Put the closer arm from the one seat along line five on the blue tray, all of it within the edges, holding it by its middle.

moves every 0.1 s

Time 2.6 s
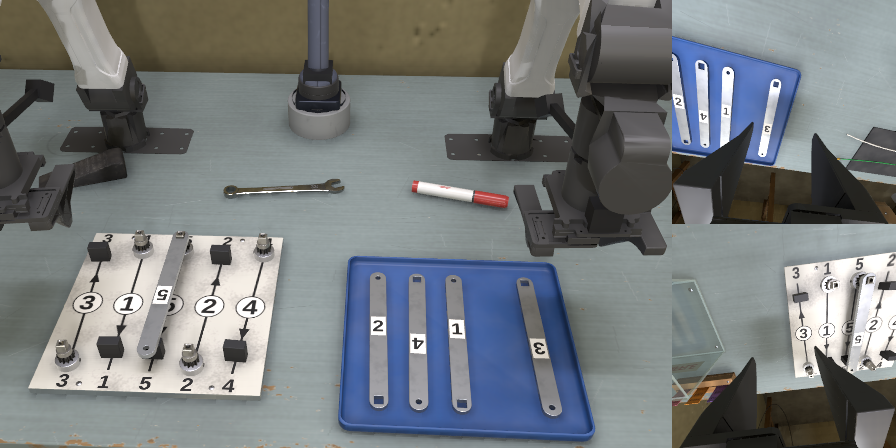C541 R414633404501600503600499495075 L562634397499600501600501496075

hold
R497498501499501500500 L497500501499500500500
R492495503497501501500 L491501502498500500495
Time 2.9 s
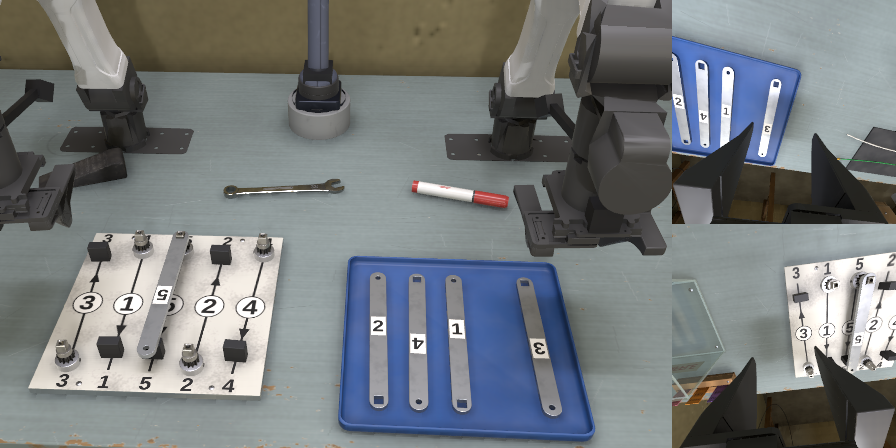C541 R414633404501600502600500495075 L561634397499600501600501496075

R485489507493503501500 L482501503496500500500
R478481510489504502500 L472499505493500500493
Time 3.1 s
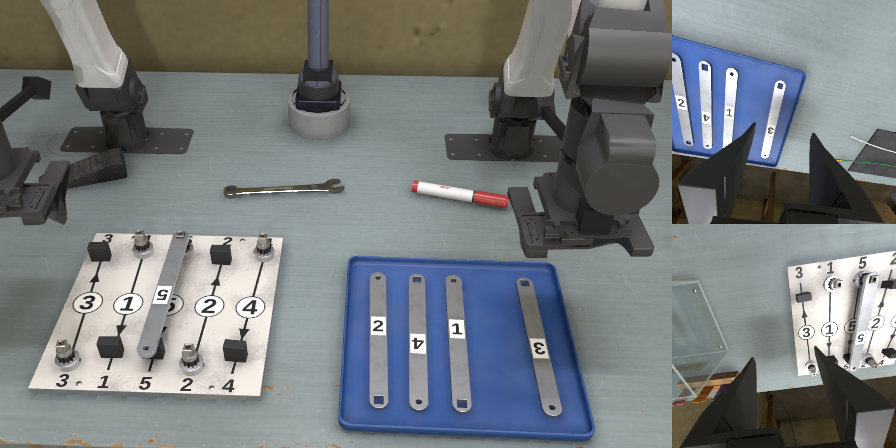C541 R411632405500600499600500493075 L558635398499600499600501496068

R473474511486506501500 L460498507490500500500
R472471511484506501500 L449498509488500501500
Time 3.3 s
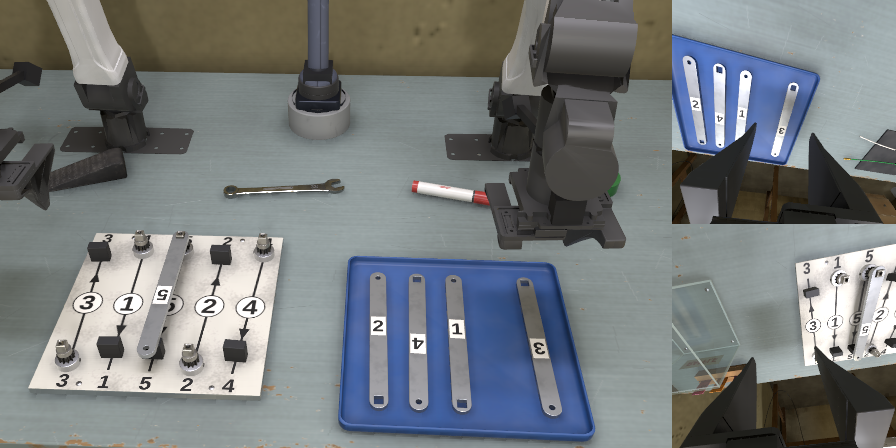C541 R407627407499600491599500490075 L551635399499600494600501496068

R475475511486505501500 L440499511487500501500
R481481510490503500500 L435500512486500501495
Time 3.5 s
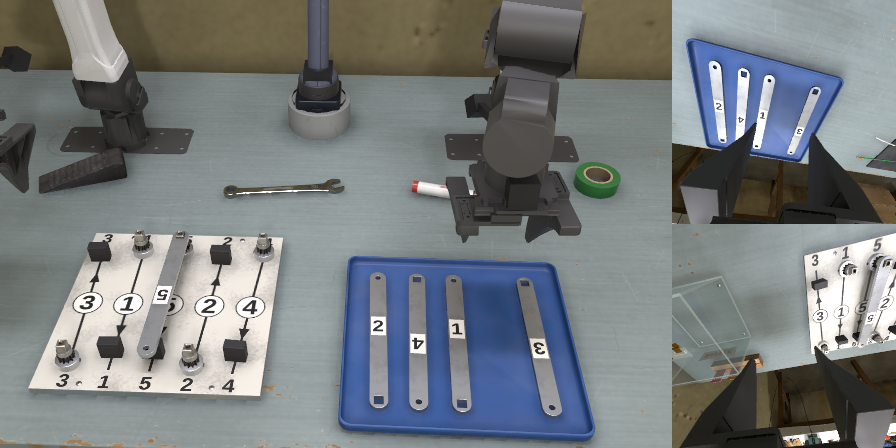C541 R403623408498598483599500486075 L541635401498599486600501495063

R489488507494502500500 L434501512486500501500
L434501512486500501500
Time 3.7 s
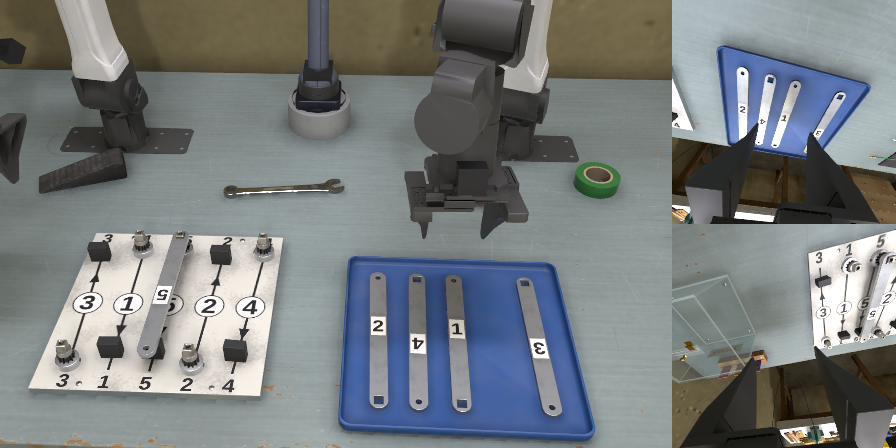C541 R401622409498598480599499485075 L529636402498598479600501495063

R498497502 L434502510486500502500
L433503508486500502496
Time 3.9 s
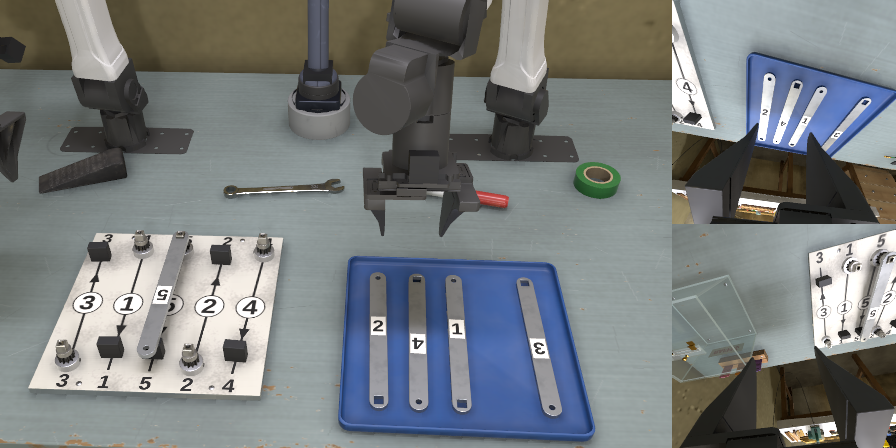C541 R401622410498598480599499485075 L518637404497596471600502495059

L432503506486500502500
L431505507487499501500
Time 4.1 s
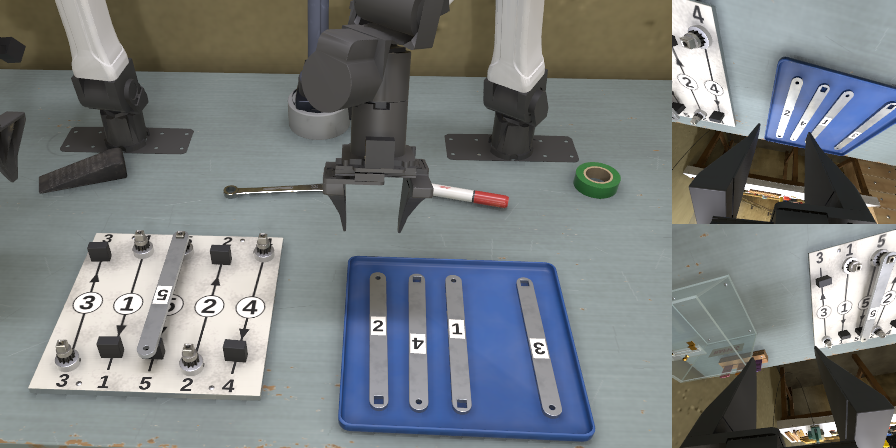C541 R401622410498598480599499485075 L507636405495593463600503494059

L431506508487499501500
L431506509487500502495
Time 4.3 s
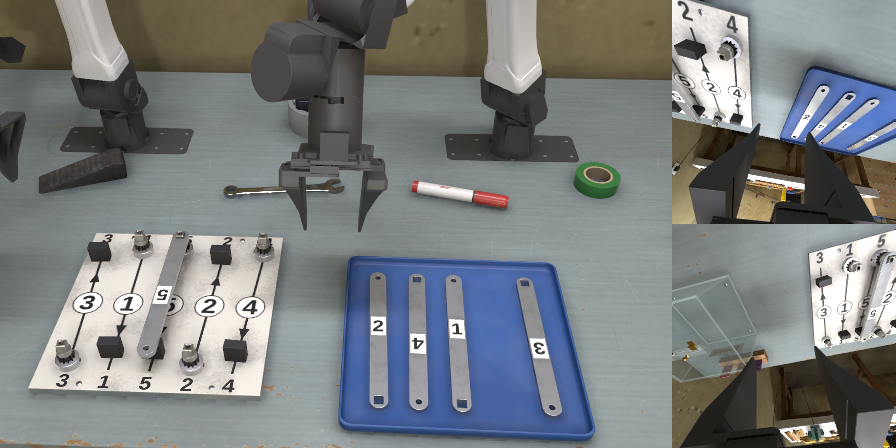C541 R401622410498598480599499485075 L496638407495590457600503495054

L431504510486500502500
L430504510486500502500
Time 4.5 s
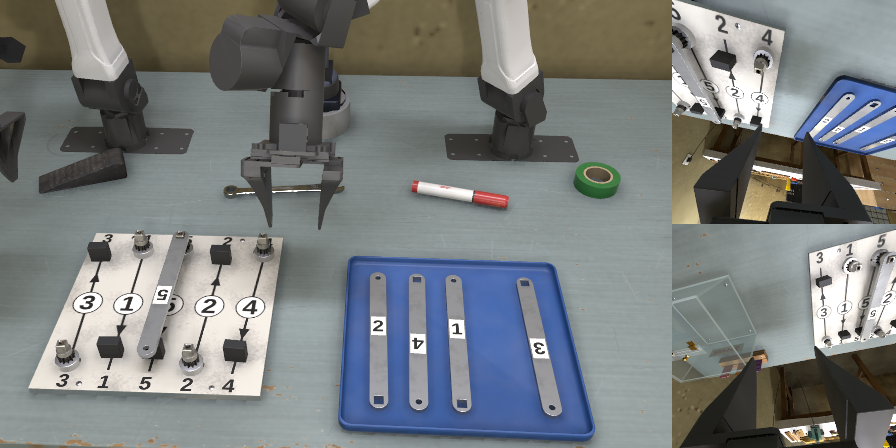C541 R401622410498598480599499485075 L485638408494586450600503494054

L430505509484500502500
L432506508482500502496
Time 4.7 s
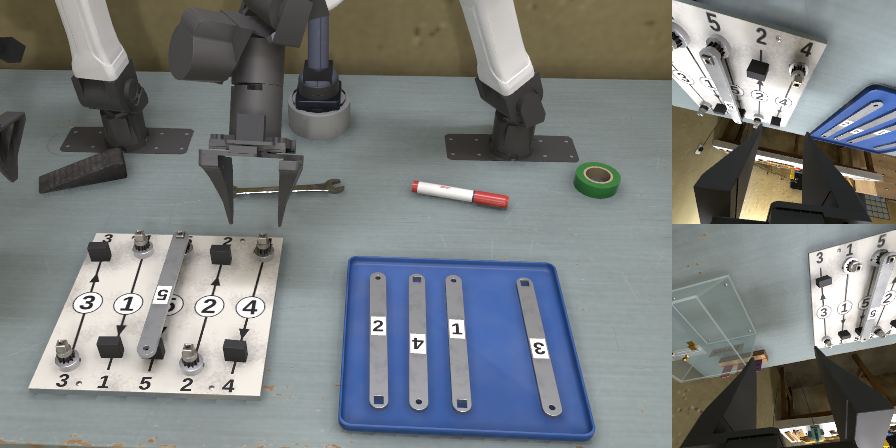C541 R401622410498598480599499485075 L473639410493581442600504494050

L436508507484500501500
L440510505489500500497
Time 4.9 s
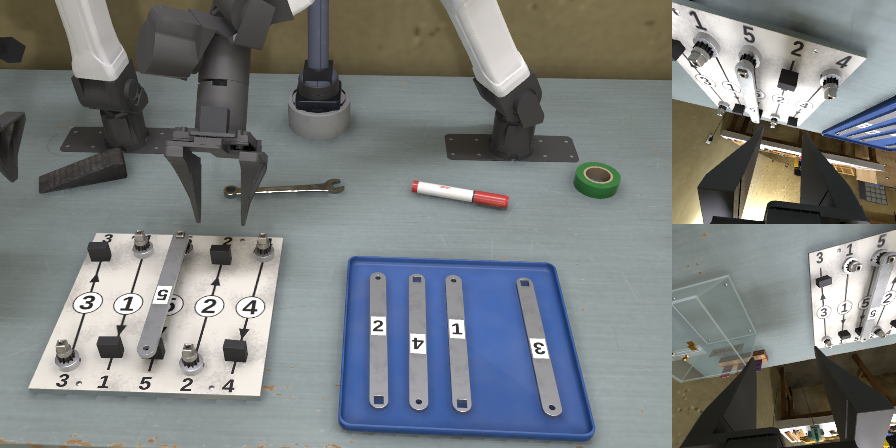C541 R401622410498598480599499485075 L463640411493576435600504494047

L449512501
L460516498
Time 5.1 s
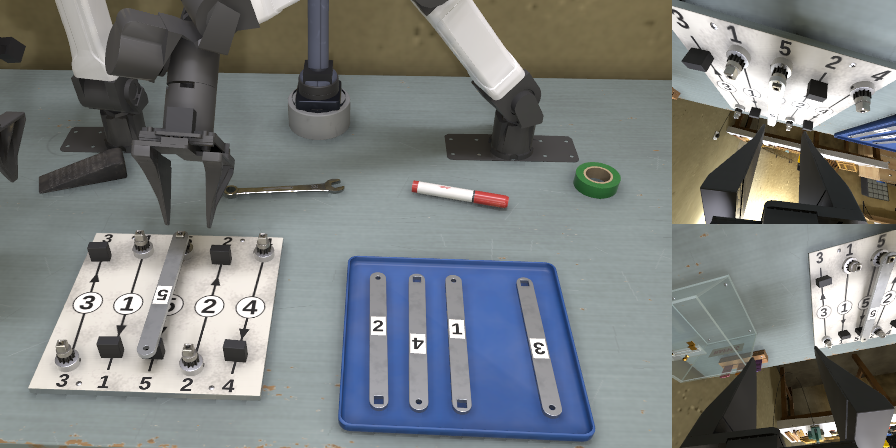C541 R401622410498598480599499485075 L454641411492574433600504493047

L473516493500501499500
L483514489
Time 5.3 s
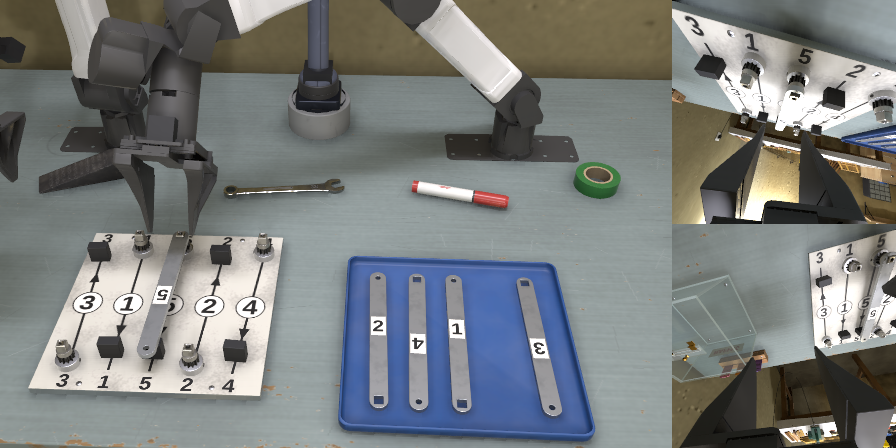C541 R401622410498598480599499485075 L450644410492574433600504493047

L491510491
L496507494501500500497
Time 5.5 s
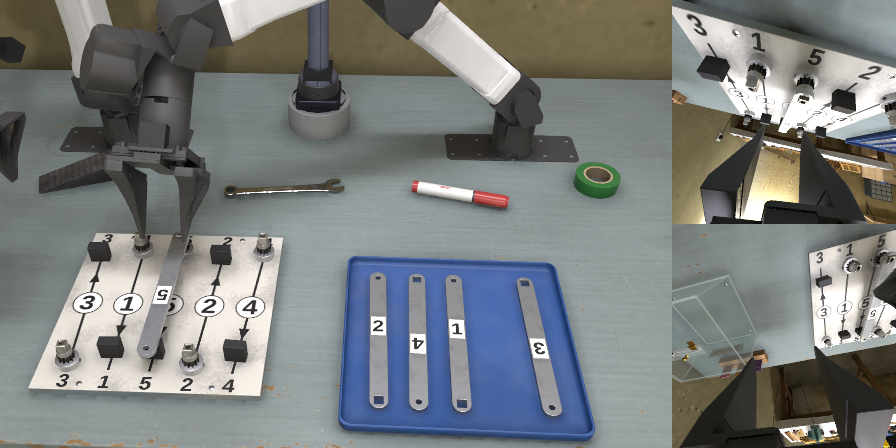C541 R401622410498598480599499485075 L449644408492574433600504493047

L499506496501500499497
L500505497
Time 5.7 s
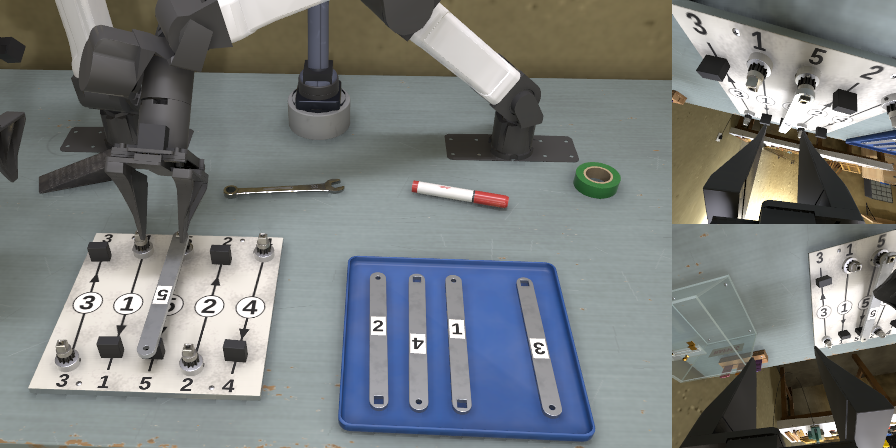C541 R401622410498598480599499485075 L448645408492574433600504493044

hold
hold
L501506496
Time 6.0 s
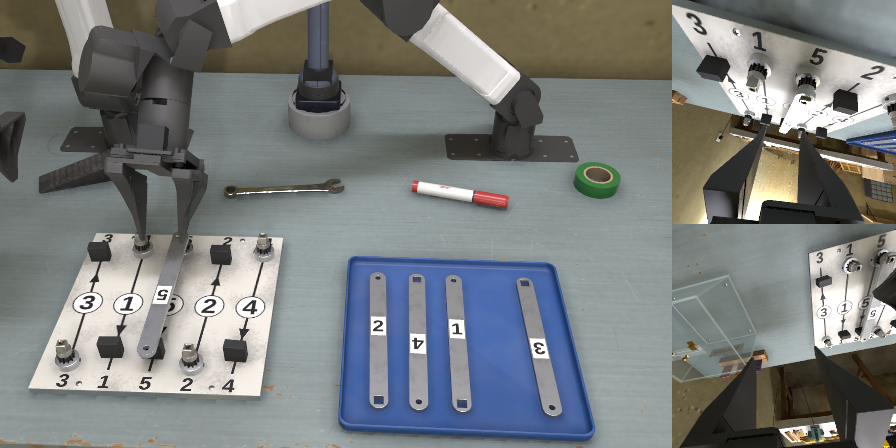C541 R401622410498598480599499485075 L448645408492574433600504493044

L503508494
L504510489501500497500
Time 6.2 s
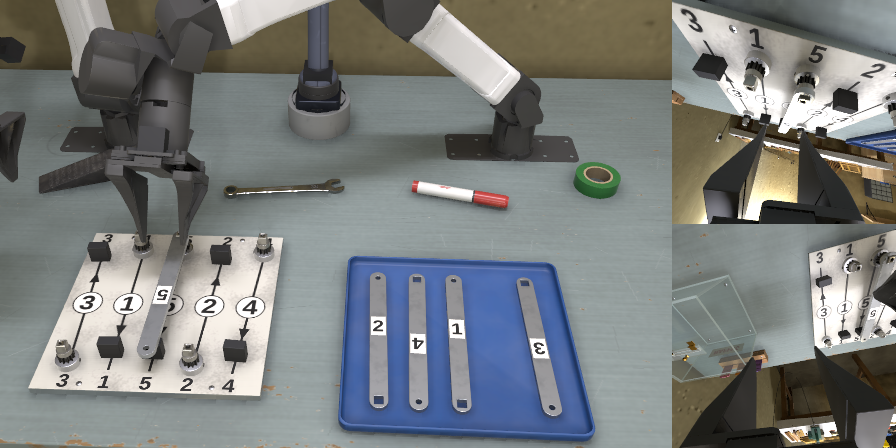C541 R401622410498598480599499485075 L449645407492574433600504493044

L505514485501500496500
L504518480502500495500
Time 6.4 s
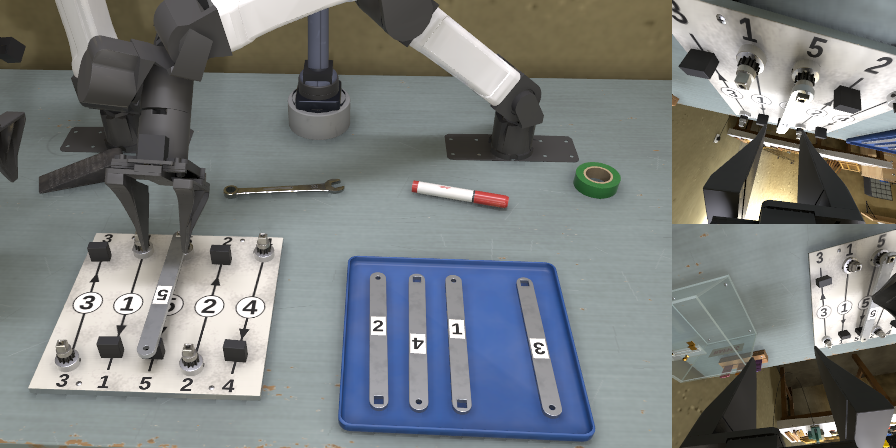C541 R401622410498598480599499485075 L450647404494574433600502493044

L504519478502499496500
L503517477501499496500
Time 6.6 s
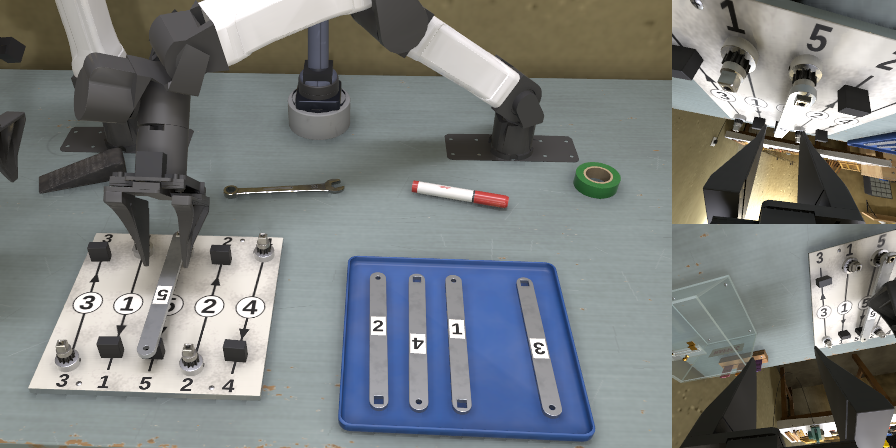C541 R401622410498598480599499485075 L450649401496575434600500494044

L504516479501500496500
L503513483501500497500
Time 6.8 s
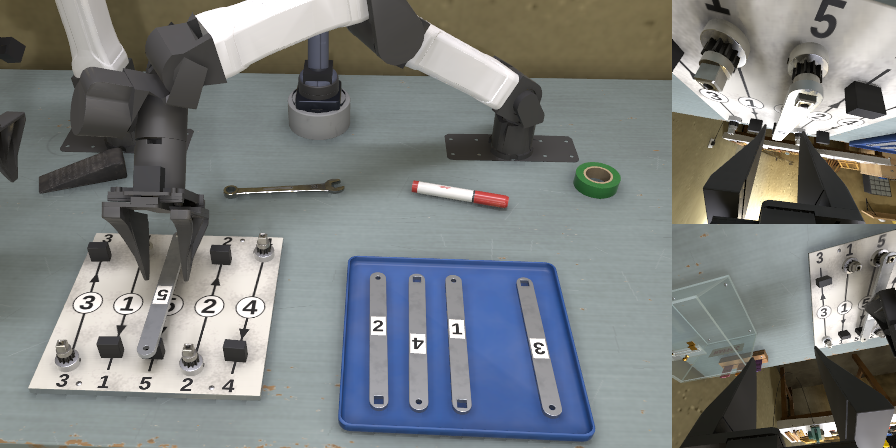C541 R401622410498598480599499485075 L451651397497575434600498494044

L503511487501500498469
L502507493
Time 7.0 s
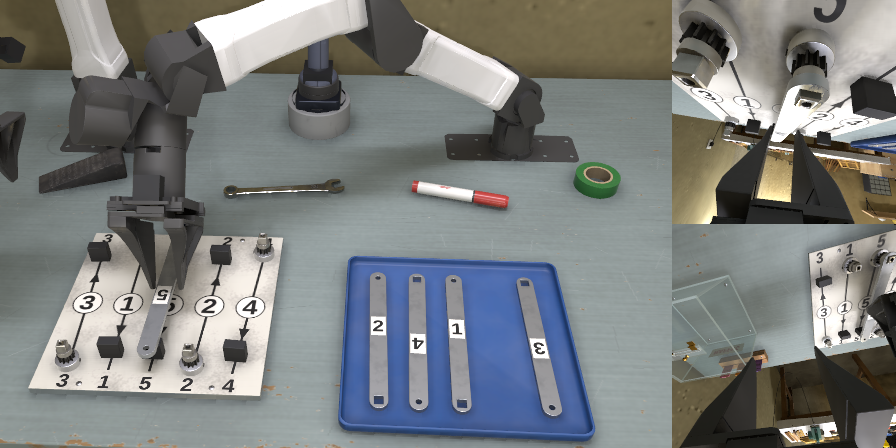C541 R401622410498598480599499485075 L451652395498575434600498494021

L501504498500500499500
hold
L502504498
L502504498
L502504498500500499490
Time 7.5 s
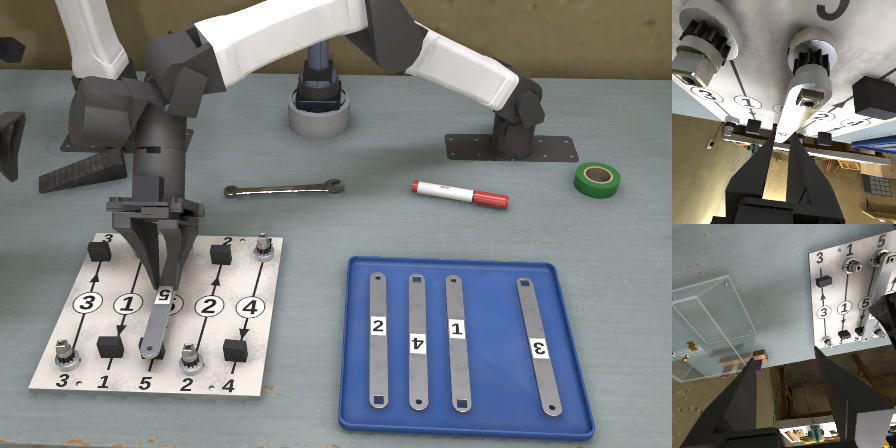C541 R401622410498598480599499485075 L451652395498575434600498494020

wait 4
L499497497499501500500
L497492496498501502500
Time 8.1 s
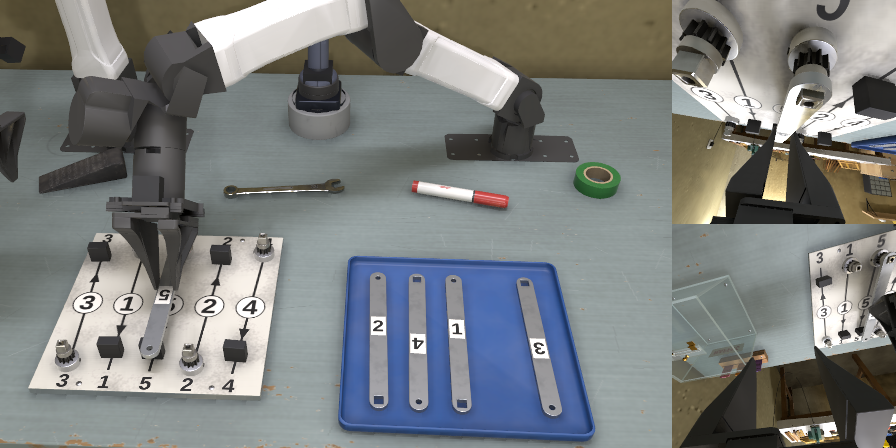C541 R401622410498598480599499485075 L451652395497575434600498494020

L496490496498502502500
L495490496498503502500
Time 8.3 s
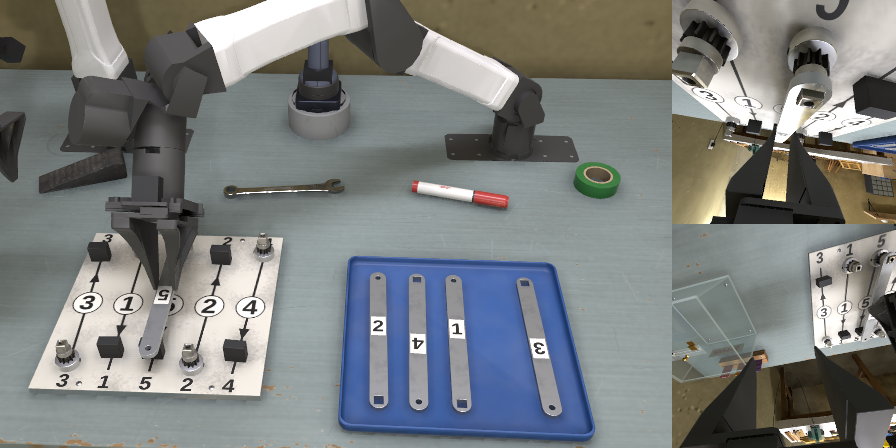C541 R401622410498598480599499485075 L450652395497575434600498493020

L496490495499502502500
L498490494499500501500
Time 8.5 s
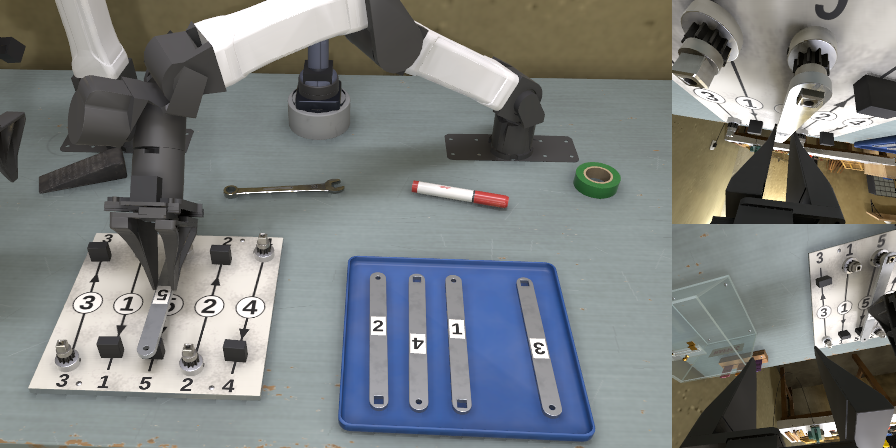C541 R401622410498598480599499485075 L450652395496575434600498492020

L498487494500500501500
L498485495
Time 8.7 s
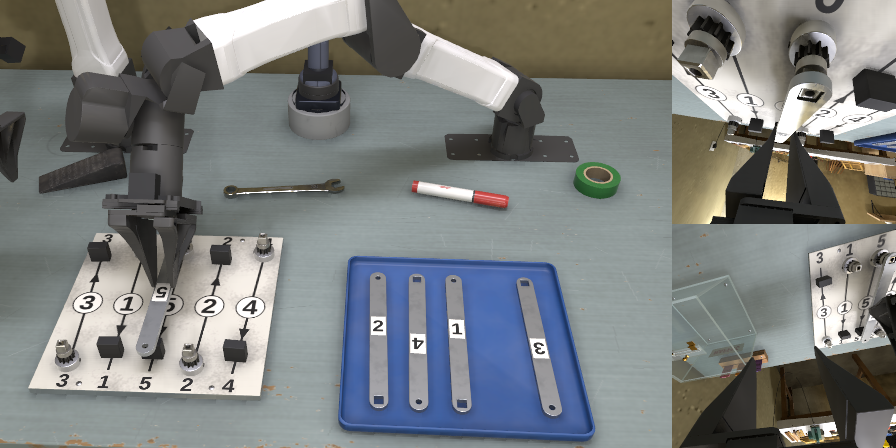C541 R401622410498598480599499485075 L450650395497576435600497492020

L498483495
L498482495
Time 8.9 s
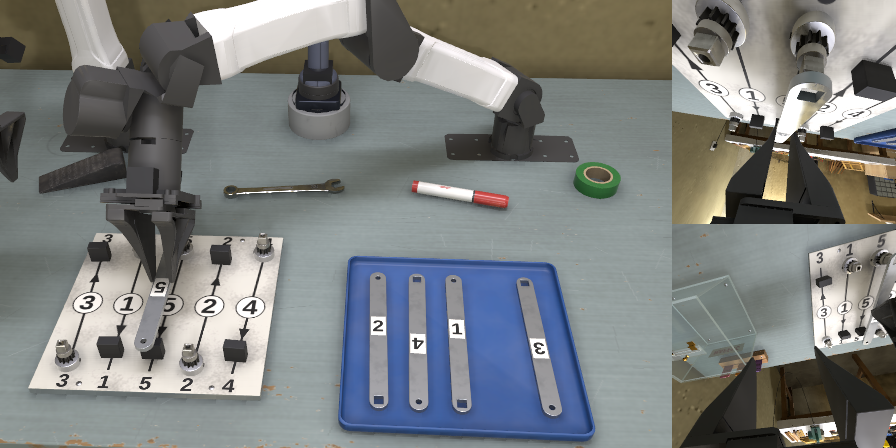C541 R401622410498598480599499485075 L450648395496576435600497492020

L499483495
L500485495
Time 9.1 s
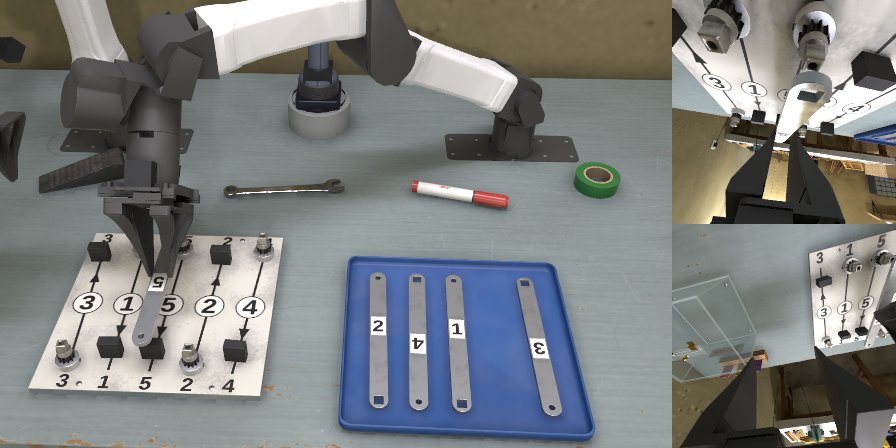C541 R401622410498598480599499485075 L450646395496576435600497492020

hold
hold
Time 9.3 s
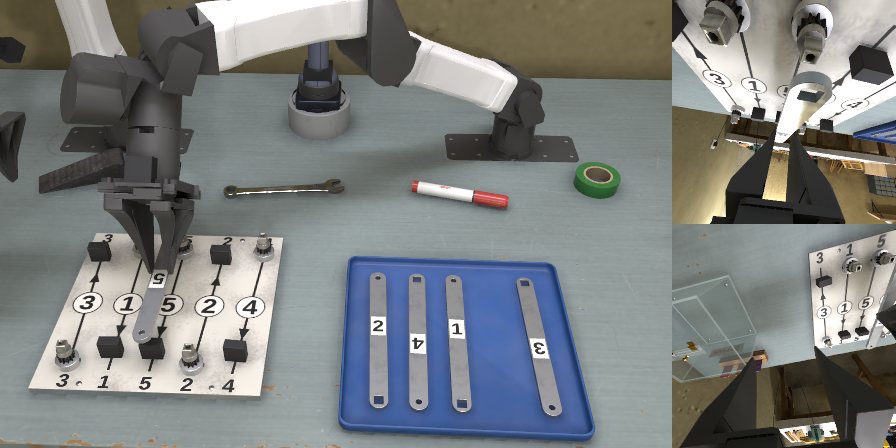C541 R401622410498598480599499485075 L451645395496576435600497492020

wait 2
L502491495
L508486494498500502500
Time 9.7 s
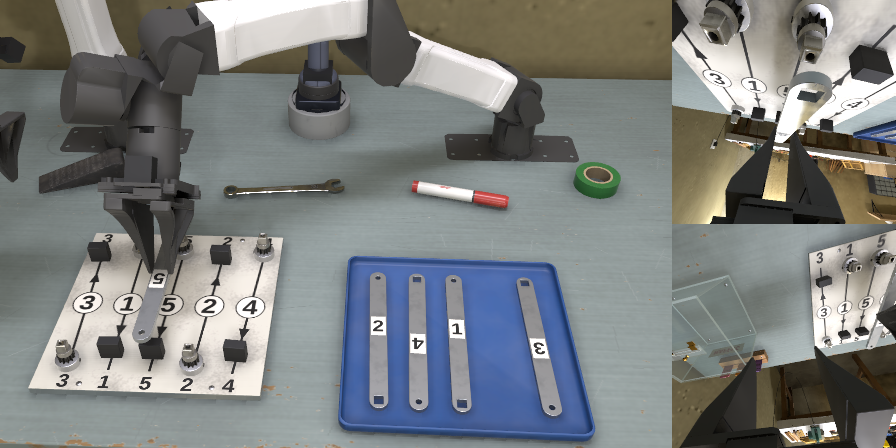C541 R401622410498598480599499485075 L451645395496576435600498492020

L519483492
L532479491
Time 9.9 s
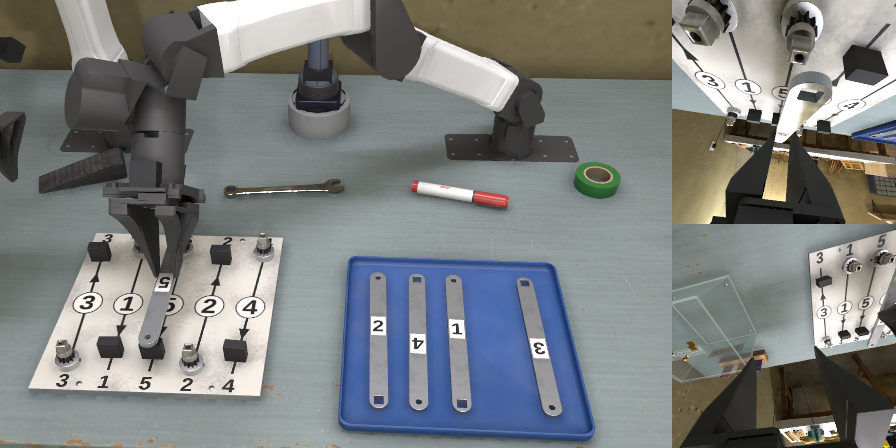C541 R401622410498598480599499485075 L453646395497577436600496491020

L545474489496500504500
L556473489
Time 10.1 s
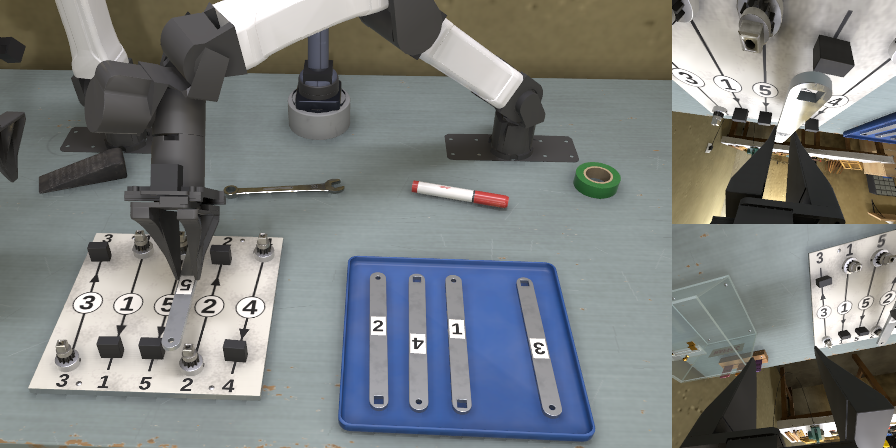C541 R401622410498598480599499485075 L460645394498577436600496491020

L564477490
L567482491496500504500
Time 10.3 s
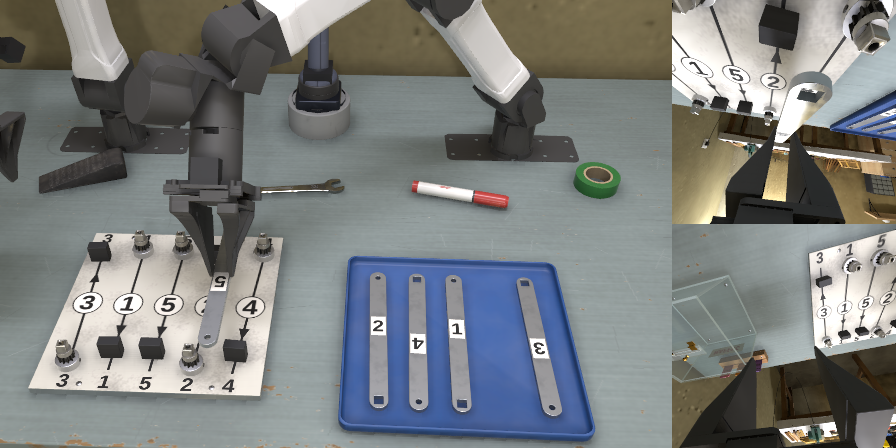C541 R401622410498598480599499485075 L471643392497576435600497492020

L570487491
L571490490497501502500
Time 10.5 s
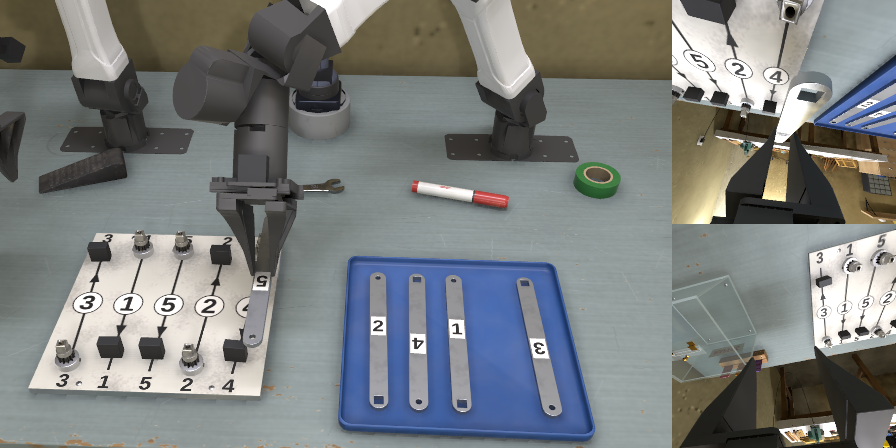C541 R401622410498598480599499485075 L483642391496576435600498492020

L569490490496501502500
L567489489
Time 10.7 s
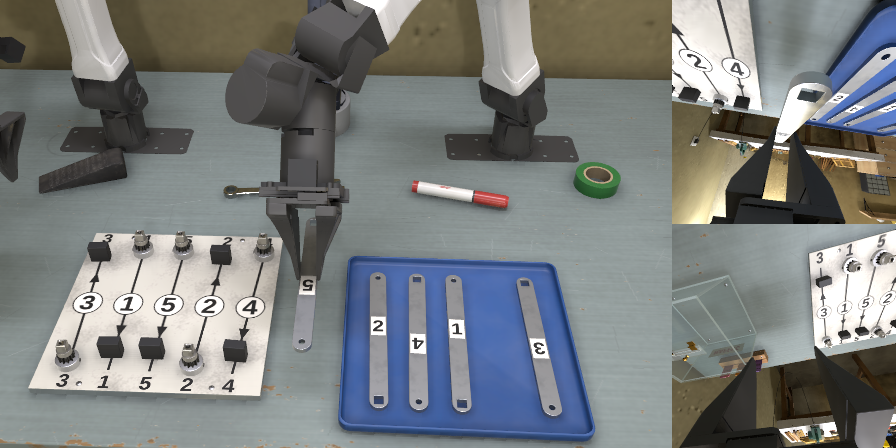C541 R401622410498598480599499485075 L495643390496576435600497491020

L566488487
L566489485
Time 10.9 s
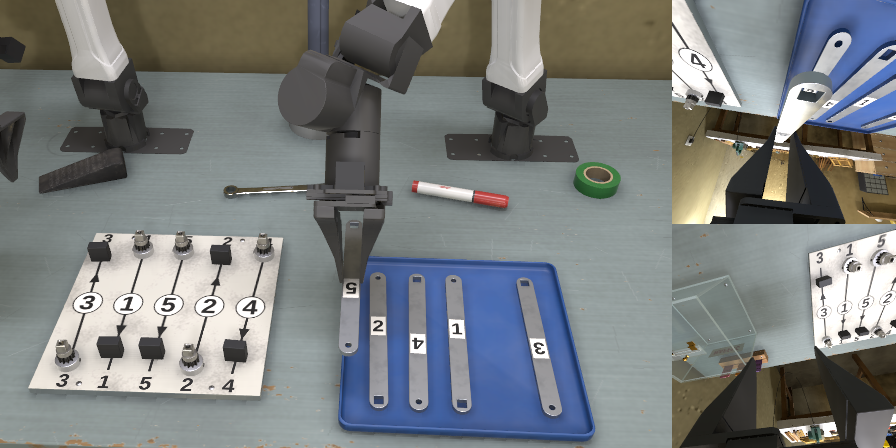C541 R401622410498598480599499485075 L507643389496576435600497491020

L566491485495500503500
L565494486494501502500
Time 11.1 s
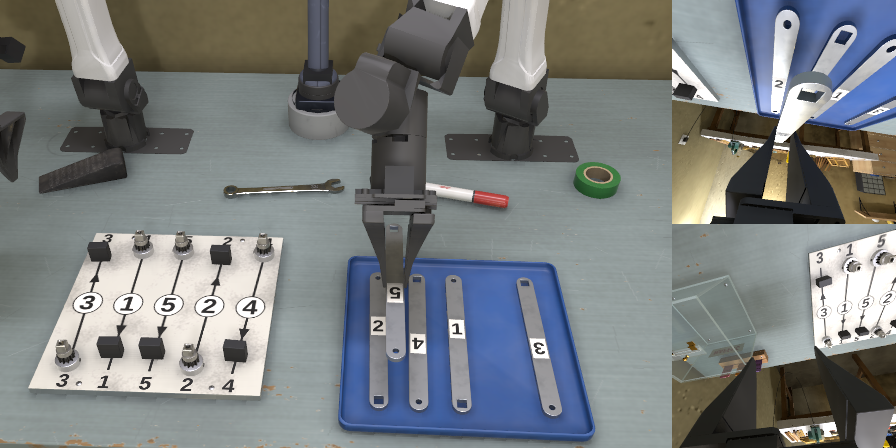C541 R401622410498598480599499485075 L519643387496576435600498491020

L564499487
L561504488
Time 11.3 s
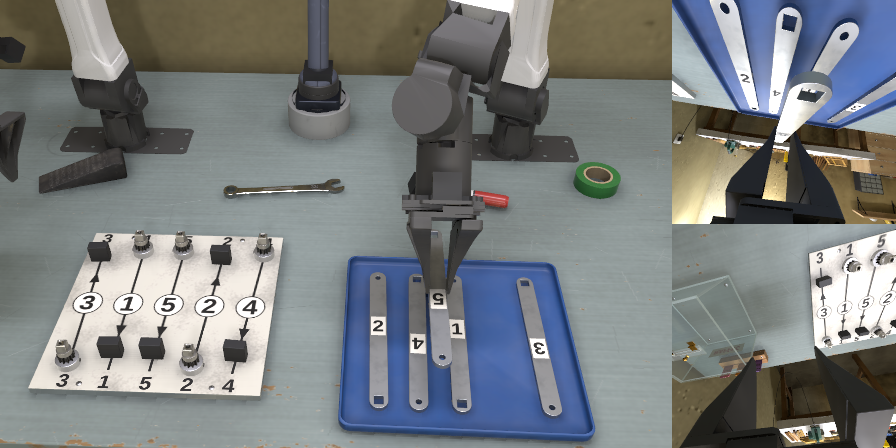C541 R401622410498598480599499485075 L530644386495575434600498490020

L551512490496500501500
L539517491497500501500
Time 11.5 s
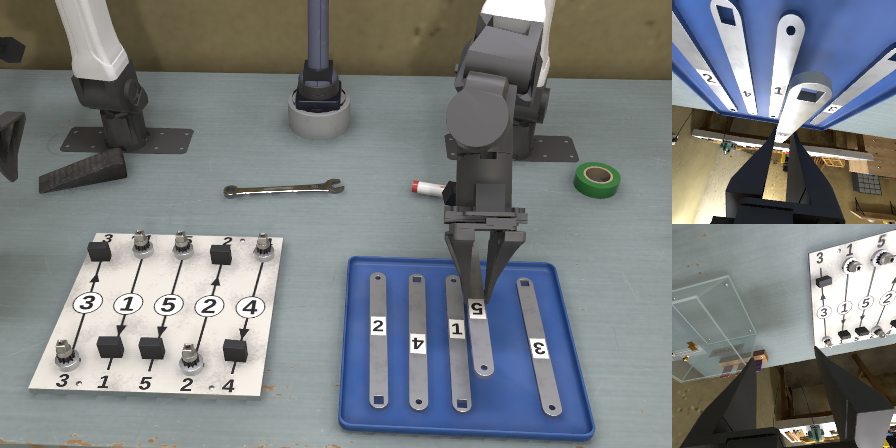C541 R401622410498598480599499485075 L540648385495576435599498490020

L525514492
L514508491
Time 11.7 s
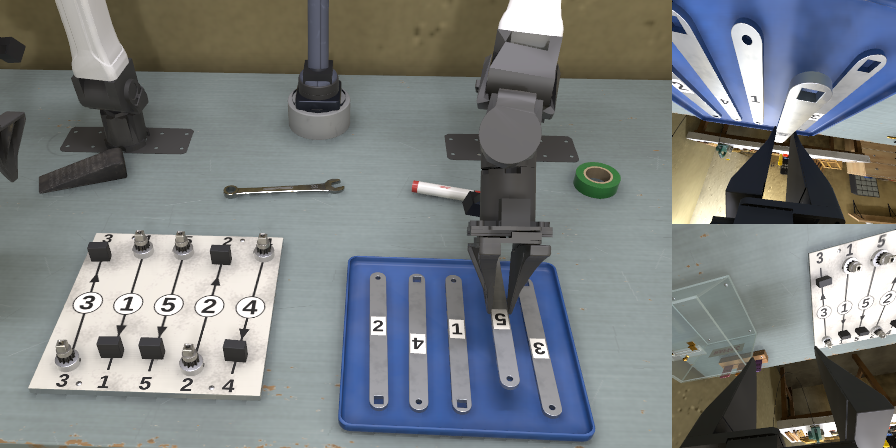C541 R401622410498598480599499485075 L545651385496576435600498490020

hold
L501501493
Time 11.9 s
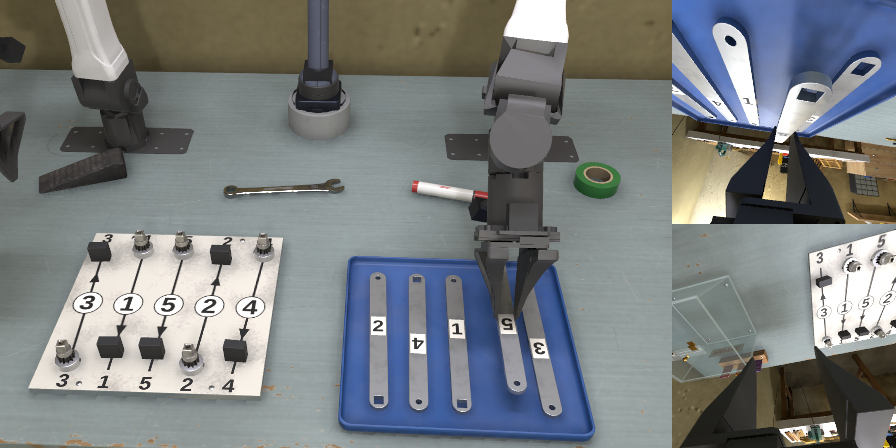C541 R401622410498598480599499485075 L546652384495575434600498491020

L500499494
L500498494
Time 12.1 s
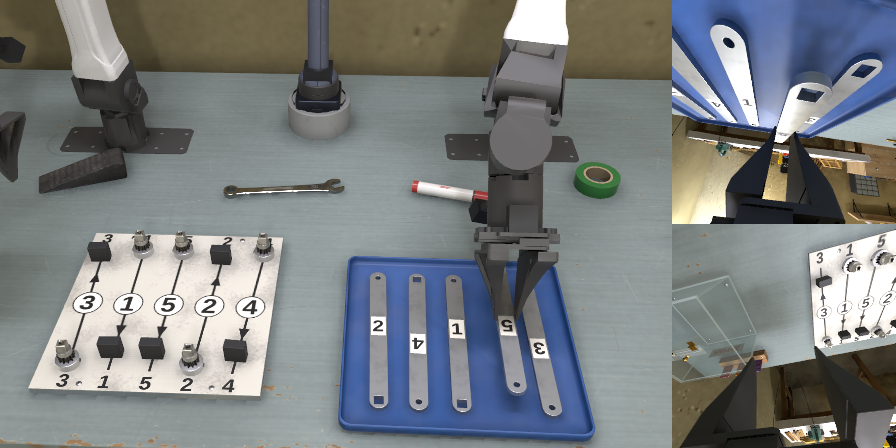C541 R401622410498598480599499485075 L547653384495575434600498491020

hold
L497499494
L495502493497501501500
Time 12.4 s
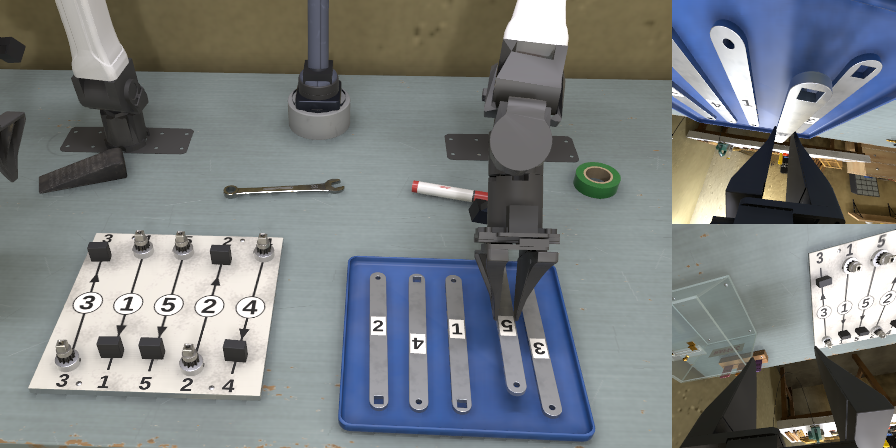C541 R401622410498598480599499485075 L546653384495575434600498490020

L495507492497501502500
L494510491
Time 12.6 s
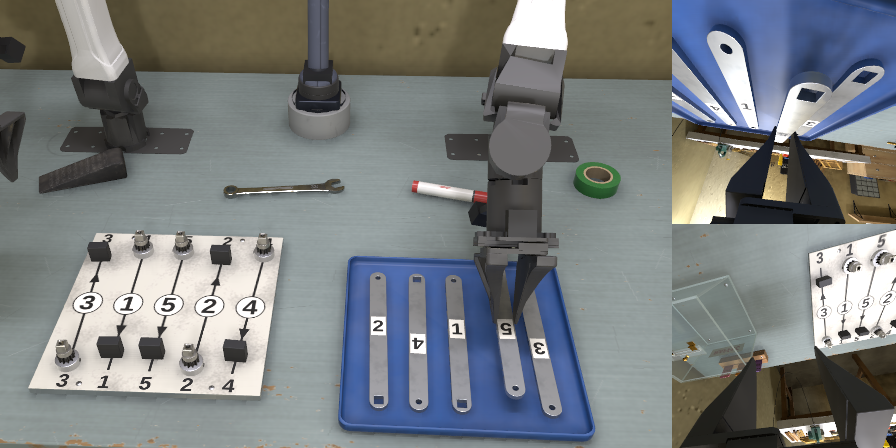C541 R401622410498598480599499485075 L546655384495576435600498490020

L493512491496501502500
L494511491
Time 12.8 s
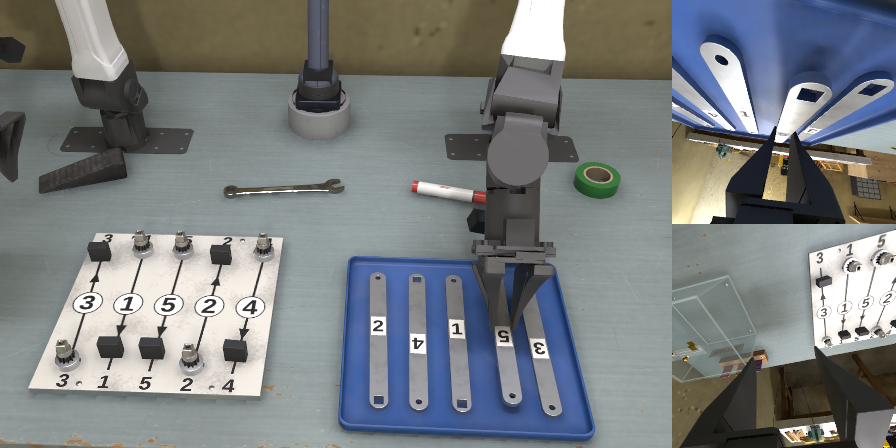C541 R401622410498598480599499485075 L546657384494576435599499490020

L494508491
L494504492496500502500
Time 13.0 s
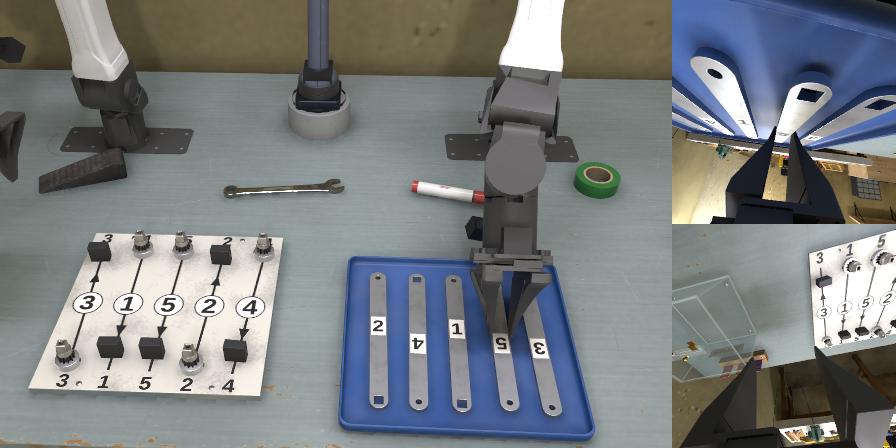C541 R401622410498598480599499485075 L545660383494575435599499490020

hold
L496501495
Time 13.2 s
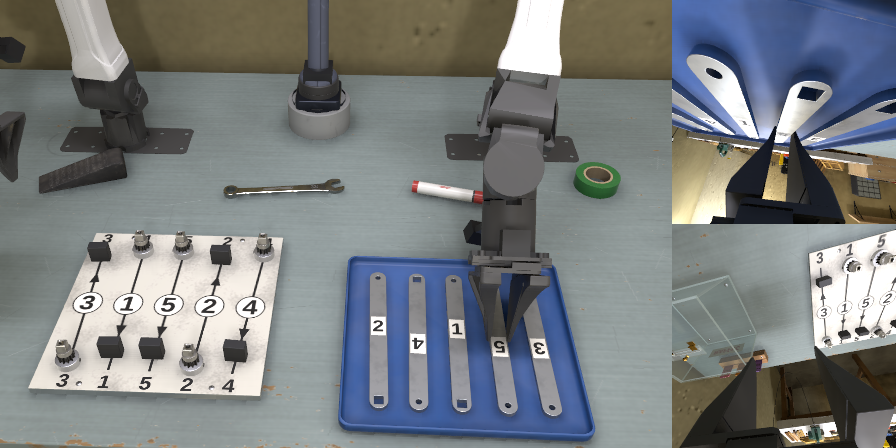C541 R401622410498598480599499485075 L545660383494574433599499490020

hold
hold
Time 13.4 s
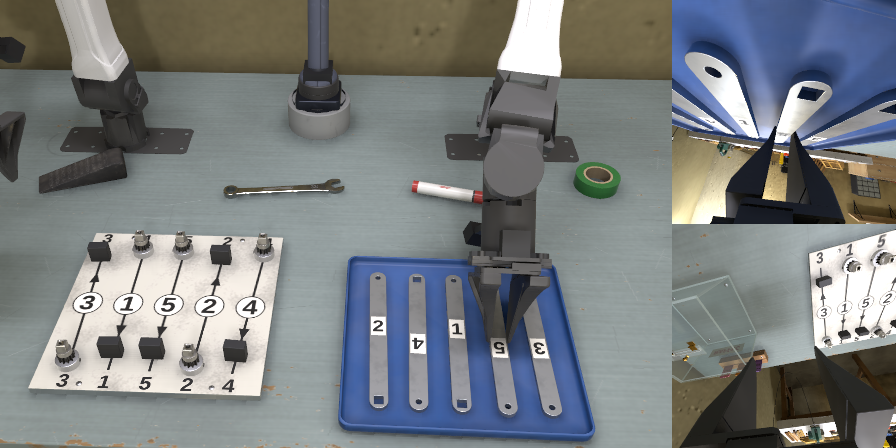C541 R401622410498598480599499485075 L545660382494574433599499490020

L497500497499501501512
hold
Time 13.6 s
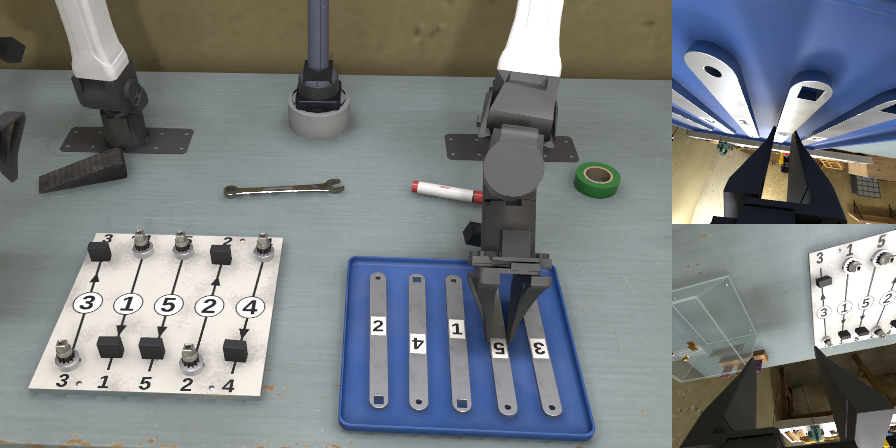C541 R401622410498598480599499485075 L545660382493574433599500490031

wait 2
L498500498
L499494500499500500500
L499486503
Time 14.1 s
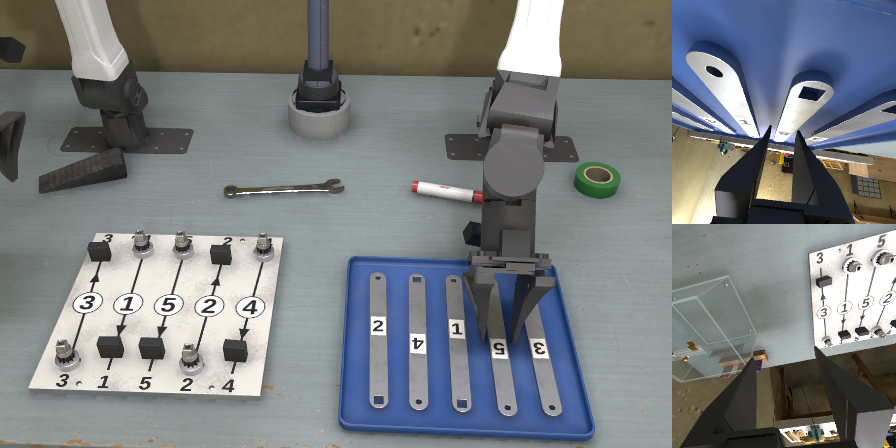C541 R401622410498598480599499485075 L544660382493574433599500489032

L501473507
L501459511499499500514
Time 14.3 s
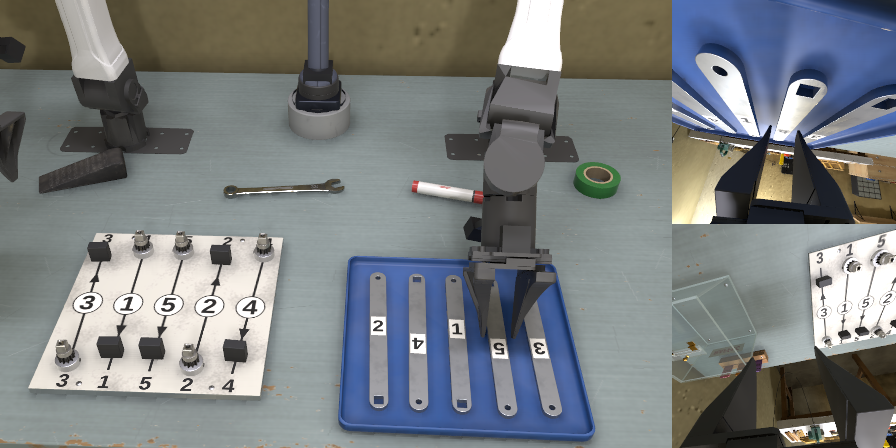C541 R401622410498598480599499485075 L545658384493575434599499490032

L503447513500500500500
L504442514502500500529
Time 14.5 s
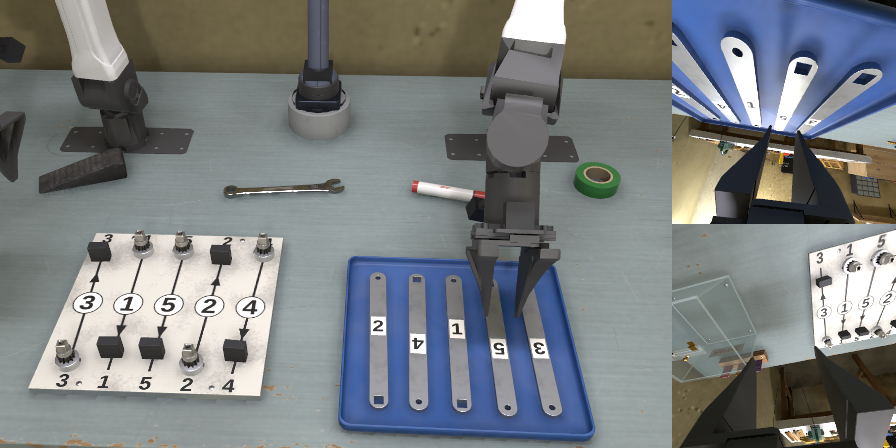C541 R401622410498598480599499485075 L545651386494575434599499490032

L505444515503500500500
L505451515503501500534
